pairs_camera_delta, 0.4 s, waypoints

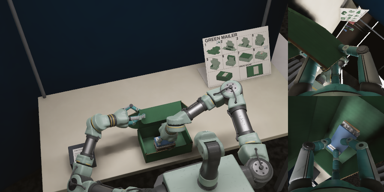R 100 209 1679, -17 37 91, 24 91 -32, 29, tips 0 -23 147, 19 11 146, -20 11 146. L -12 90 1620, 85 -15 50, -34 -89 30, 7, tips 0 15 141, 0 0 132, -15 -11 141. Base. Camera 1409, -4 -71 -70

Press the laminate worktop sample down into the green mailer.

R: position x=+2 y=+5 z=+5 rotation rx=-0.4 ry=+0.7 rz=+0.1 grip=+17 thumb thumb_x=+0 thumb_y=+0 thumb_z=+0 index index_x=+18 index_y=+17 index_z=+5 middle middle_x=+0 middle_y=+1 middle_z=+1 | L: position x=-2 y=+4 z=+5 rotation rx=-0.7 ry=-0.2 rz=-0.1 grip=-7 thumb thumb_x=+0 thumb_y=-16 thumb_z=-4 index index_x=-3 index_y=+3 index_z=+1 middle middle_x=+11 middle_y=+11 middle_z=-5 | base forward=+0 left=+0 turn_left=+0.0
